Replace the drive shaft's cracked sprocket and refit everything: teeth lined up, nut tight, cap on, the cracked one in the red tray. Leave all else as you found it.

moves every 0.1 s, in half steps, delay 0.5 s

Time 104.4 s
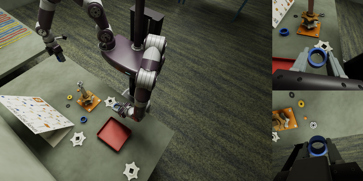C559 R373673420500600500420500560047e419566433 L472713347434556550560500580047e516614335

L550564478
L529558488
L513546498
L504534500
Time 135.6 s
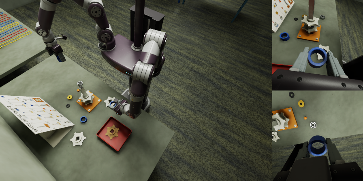C559 R373673420500600500420500560047e420566433 L464707350435558549560500580047e512610340

L421430535502500501500
L420432537
L416440540
L411452541
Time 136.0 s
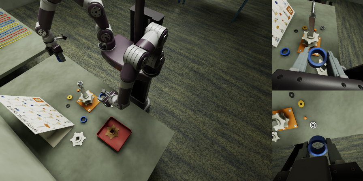C559 R373673420500600500420500560047e420566433 L447693358435558549560500580047e504598351

L413470541
L421486535
L441494526
L465496516
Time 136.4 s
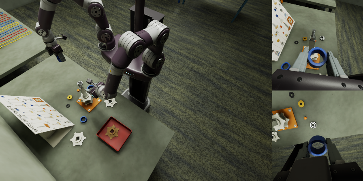C559 R373673420500600500420500560047e420566433 L432681364435558549560499580047e499590360

L486496506
hold
hold
hold
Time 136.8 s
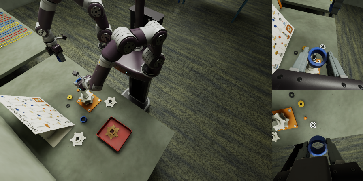C559 R373673420500600500420500560047e420566433 L414675372435558549560499580047e492589366

L502510501
L503520499
L504534500
L503544499
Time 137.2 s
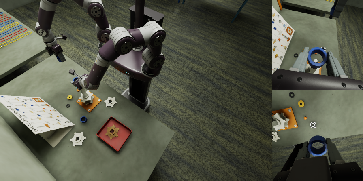C559 R373673420500600500420500560047e420566433 L409674374434557549560500580047e489590367

L503548499
L504548500
L504538500
L504528502
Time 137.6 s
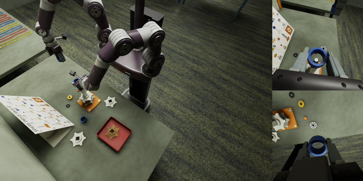C559 R373673420500600500420500560047e420566433 L409677374435557549560499580047e488592366

L504526502
L502530501
L503542499
L503554499
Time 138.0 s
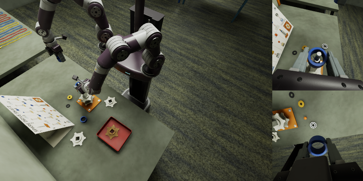C559 R373674420500600500420500560047e420566433 L409688374435557549560499580047e485599364

L504560500
L504562500
L504562500
L503560499
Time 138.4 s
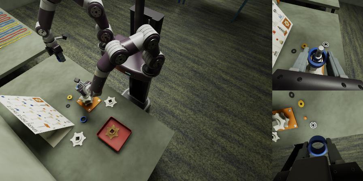C559 R373673420500600500420500560047e420566433 L409694374435557549560499580047e483604363

L503548499
L503532499
L502518501
L502510501
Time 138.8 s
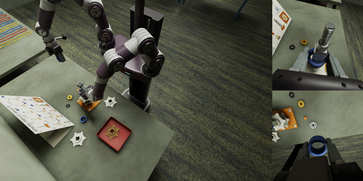C559 R373673420500600500420500560047e420566433 L409708374435557550560499580047e479614361

L504506500
L504504500
hold
L502500501
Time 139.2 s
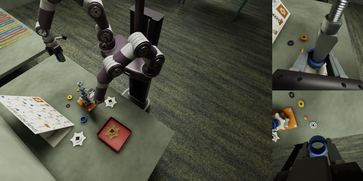C559 R373673420500600500420500560047e420566433 L409717374435557549560499580047e477623360

hold
L502500501
hold
hold
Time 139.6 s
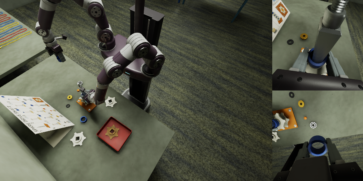C559 R373673420500600500420500560047e420566433 L409719374435557549560499580047e477625360

L503500499500500500516
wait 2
L504496502
L507492499
L512486495
L524478483500500500504
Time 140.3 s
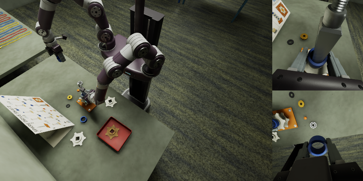C559 R373673420500600500420500560047e420566433 L409719374434557549560500580051e477625360

L540476471
L552476457500500500505
L556478448502498501500
L540490433500490500500
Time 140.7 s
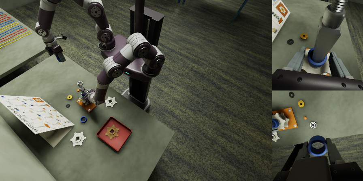C559 R373673420500600500420500560047e420566433 L410718374434557549560500580063e477625360

L510510415500478500500
L486524402500468500500
L475530397500466500500
L475530397500464500500
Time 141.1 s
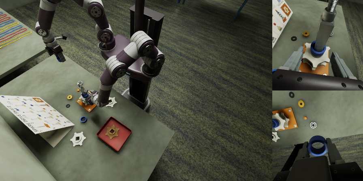C559 R373673420500600500420500560047e420566433 L417714368434557549560500580072e482620356

L475530397498464499500
L475530397497464501500
L478530396497464501500
L478530396500462500500
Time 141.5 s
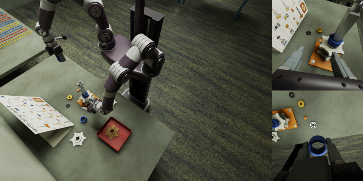C559 R373673420500600500420500560047e420566433 L419716349427557538545499589072e486621349

L476530395500462500500
L478528400497464501500
L482526409497468501500
L486520427498474499500
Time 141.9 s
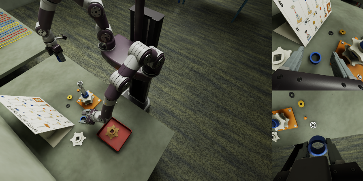C559 R373673420500600500420500560047e420566433 L413723327420557519522499598072e486630343

L492512451498482499500
L496506473499488502500
hold
hold
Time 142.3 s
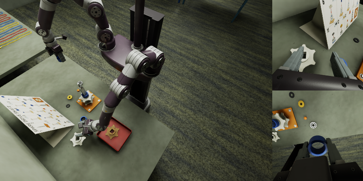C559 R373673420500600500420500560047e420566433 L408730306418557498498499600072e485641339

hold
hold
hold
L496506498
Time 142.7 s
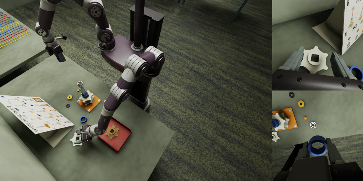C559 R373673420500600500420500560047e420566433 L406733297419557489486499599072e485647337

L492516498
L487530500
L485538499
L489534499
L497524501
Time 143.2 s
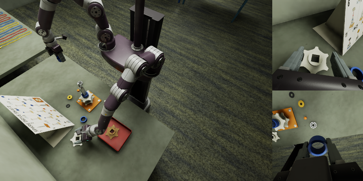C559 R373673420500600500420500560047e420566433 L406733297419557489486500599072e485648337

L502514501
L503508499
L503504499
L503502499
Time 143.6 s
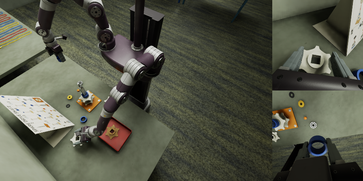C559 R373673420500600500420500560047e420566433 L403740297419557489486499599072e484655338

L502502501
hold
L502498501
L502498501500500500460
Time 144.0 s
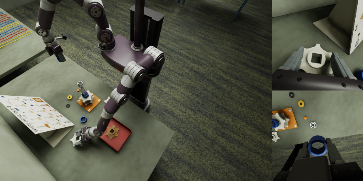C559 R373673420500600500420500560047e420566433 L402743296419557489486500599072e484661338

L502498501500500500460
L504498502500500500460
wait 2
L502498501500500500460
L502498501500500500490
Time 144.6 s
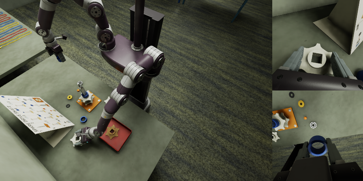C559 R373673420500600500420500560047e420566433 L402744296419557489486500599072e484662338

L502498501500500500490
L502496501500500500490
L502486501
L502472501
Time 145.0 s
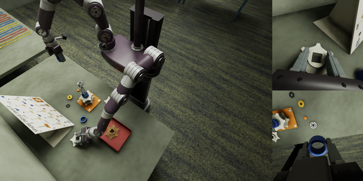C559 R373673420500600500420500560047e420566433 L402744296419557489486500599046e484662338

L503450508500502500500
L505432521500506500500
L504420540500514500500
L505416559500520500500
L506414571500522500500
L506414575502524501500
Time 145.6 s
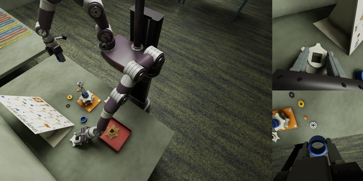C559 R373673420500600500420500560047e420566433 L402742296419557489486500599046e483659338

L506414575502524501500
L506414575502524501500
L506414575500526500500
L508416576500526500500
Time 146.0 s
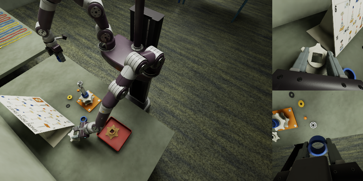C559 R373673420500600500420500560047e420566433 L403726304418557494493500600046e483641339

L508416576503524499500
L508414576503524499500
L509414574502526501500
L509414574502526501500
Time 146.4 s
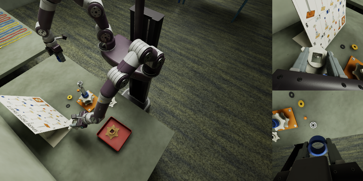C559 R373673420500600500420500560047e420566433 L404709319418557507509500600046e484622344

L509414574502524501500
L508418579500524500500
L512436590500526500500
L512458599502528501500
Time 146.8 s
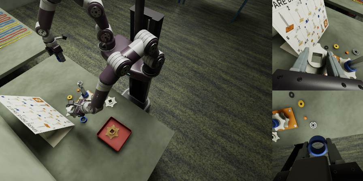C559 R373673420500600500420500560047e420566433 L405691334421558521525500597046e487606351

L510486598502526501500
L511510587502522501500
L510516564502514501500
L508510540500510500500
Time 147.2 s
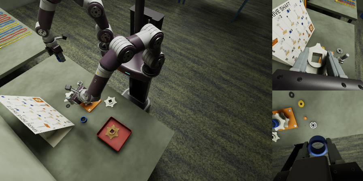C559 R373673420500600500420500560047e420566433 L407674350425557534541500591046e490592359

L506502519
hold
hold
hold
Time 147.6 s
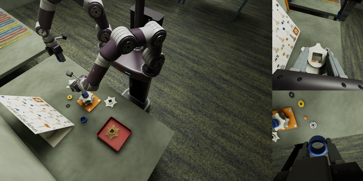C559 R373673420500600500420500560047e420566433 L408671369432557546556500583046e490588365

L502508501
L502522501
L503538499
L504548500
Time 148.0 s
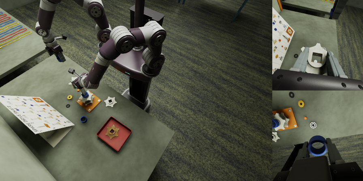C559 R373673420500600500420500560047e420566433 L409672375434557549560499580046e490589367

L503550499
L504546500498500499500
L504536500
L504530502
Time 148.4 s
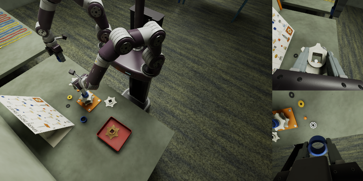C559 R373673420500600500420500560047e420566433 L409676375434557549560499580046e489591367

L504532502
L503538499
L503550499
L503560499
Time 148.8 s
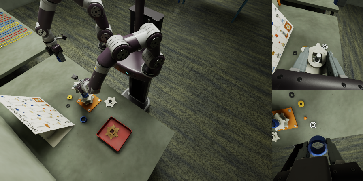C559 R373673420500600500420500560047e420566433 L409686374435558549560499580046e485598365

L503562499
L503556499
L503542499
L503528499
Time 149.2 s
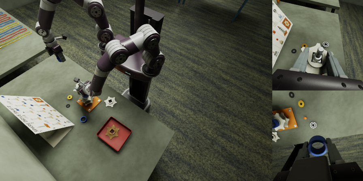C559 R373673420500600500420500560047e420566433 L409693375435558549560499580046e483603364

L503514499
L503506499
L503504499
L503502499
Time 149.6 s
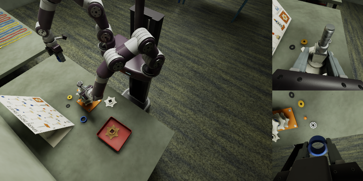C559 R373673420500600500420500560047e420566433 L409707375435558549560499580046e479614362

L503500499
L503500499
hold
hold
